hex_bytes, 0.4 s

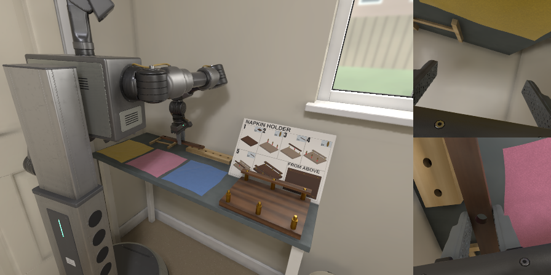R -133 489 1160, 7 99 13, -48 15 -86, 28. L -474 462 1226, 44 50 75, -88 6 48, 110. Base. Camera 576, 1 37 93, 100 -3 0

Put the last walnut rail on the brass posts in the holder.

B7D99277B80281685AFCE800800800800800800000800800800
